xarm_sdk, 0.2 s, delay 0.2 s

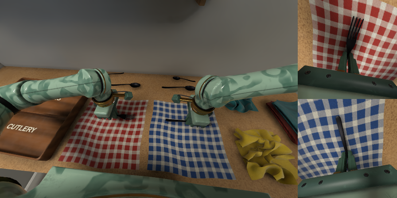R 379 -148 837, 0 1 -100, 100 0 0, 6. L 376 182 837, 0 0 -100, -100 0 0, 6. Base. Head 6 54. Camera 187 7 1251, 58 6 -81, 10 -100 0
right.set_servo_cartesian([378.8, -148.4, 837.4, 179.7, -0.5, 89.8])
right.set_gripper_position(48)
left.set_servo_cartesian([375.8, 181.6, 837.4, -179.9, -0.3, -90.2])
left.set_gripper_position(47)
base.move(0.0, 0.0, 0.0)
head.move(5.7, 54.5)

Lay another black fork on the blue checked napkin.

right.set_servo_cartesian([378.9, -148.5, 837.6, 179.7, -0.5, 89.8])
right.set_gripper_position(172)
left.set_servo_cartesian([376.2, 181.6, 836.9, -179.9, -0.3, -90.2])
left.set_gripper_position(171)
